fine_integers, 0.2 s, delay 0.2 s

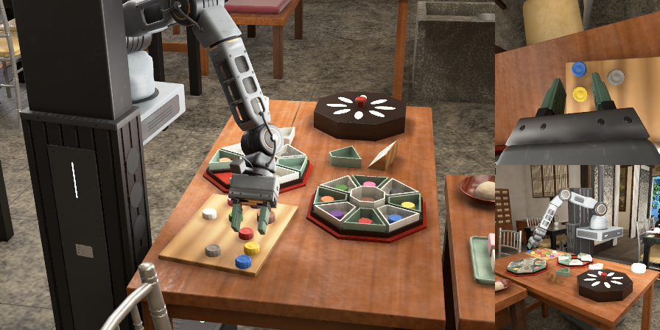R -283 -454 79, -71 -8 -70, -10 99 -1, 45. Base. Camera -1519 -919 834, 85 32 -42, 34 -94 -2
-28301,-45391,7873,1197,-23465,589,4455,0,0,0

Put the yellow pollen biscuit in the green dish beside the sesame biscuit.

-27865,-45719,5927,1312,-23462,562,4155,4,0,-5
